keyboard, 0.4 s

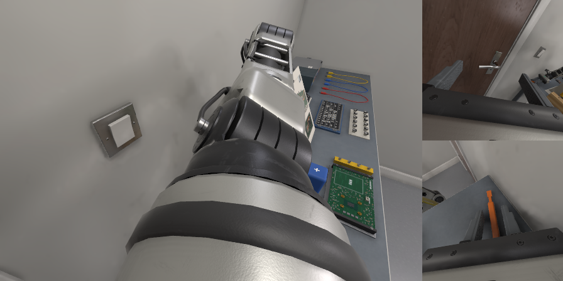R -29 494 453, -62 64 -45, -59 0 81, 34. L -301 243 -293, -44 7 90, 88 -18 44, 110. Base. Head -78 40. Camera 512, 0 64 77, 100 0 0

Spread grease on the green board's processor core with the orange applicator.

R> s1 x34
